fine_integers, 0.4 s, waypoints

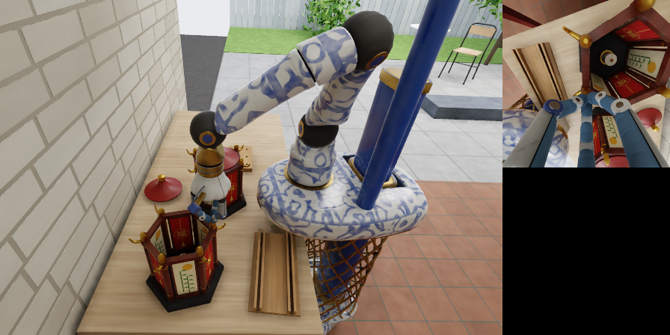R 379 176 231, 1 -1 -100, 57 -82 1, 0, tips 0 -5 146, 8 5 147, -7 5 148. Base. Camera 387 682 765, -16 -79 -60, -99 16 4
37859,17629,23123,29875,9405,77,0,0,-536,14641,831,458,14691,-693,490,14794,0,0,0

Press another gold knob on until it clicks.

37848,17624,21407,29874,9415,88,0,0,-279,14508,440,239,14488,-203,146,14535,2,1,2
